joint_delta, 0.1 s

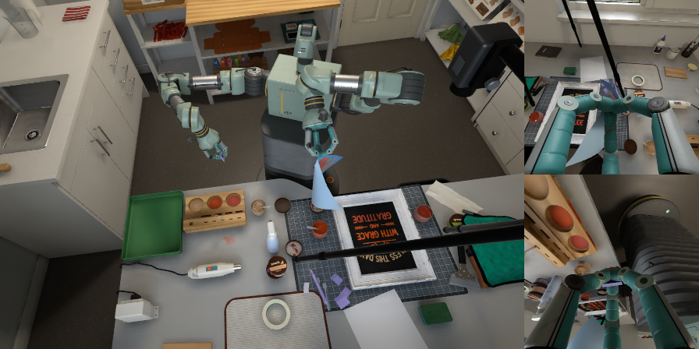R joints 102 69 -87 123 -97 101 48, 369 -253 202, -3 33 -94, -91 38 17, 1, tips 0 -8 146, 7 0 146, -9 7 147. L joints 145 27 -98 118 -140 134 -2, 454 180 478, 73 38 -57, 66 -63 42, 0, tips 0 7 132, 7 0 132, -5 -5 132. Torso joints 264. Base. Camera 1030 240 1280, -49 -23 -84, -33 94 -7

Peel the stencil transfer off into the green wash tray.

R499506500499501500495499t500510494i485495491m516488489 L501493500497501502501504t500487490i482507485m516511485 B521467461
